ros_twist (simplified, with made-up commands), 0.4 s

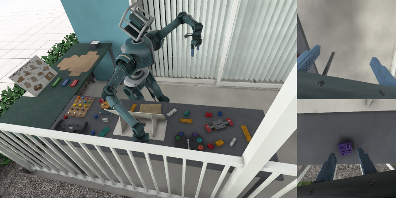R 408 -588 57, 0 1 -100, 84 54 0, 46. L 430 250 339, 0 -2 -100, -1 100 -2, 110. Base. Camera 885 -997 1129, -46 54 -71, 83 54 -13

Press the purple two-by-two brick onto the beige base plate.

right_twist: {linear: {x: -0.005, y: -0.004, z: -0.072}, angular: {x: 0.00, y: 0.00, z: -0.02}}
right_gripper: {position: 0.035}
left_twist: {linear: {x: 0.000, y: 0.000, z: 0.000}, angular: {x: 0.00, y: 0.00, z: 0.00}}
left_gripper: {position: 0.110}
cmd_vel: {linear: {x: 0.000, y: 0.000}, angular: {z: 0.000}}
